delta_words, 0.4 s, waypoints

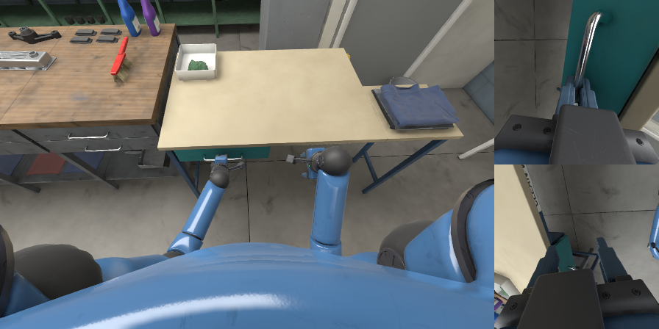R 214 626 343, -3 90 44, 5 44 -90, 60. L -113 803 474, -4 62 78, -3 -78 62, 11. Base. Camera 1511, 0 88 48, 100 0 0

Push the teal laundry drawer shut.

R down 1 away 1 tipaway 0 L left 1 up 1 away 14 tipaway 0 close 11 B500500500
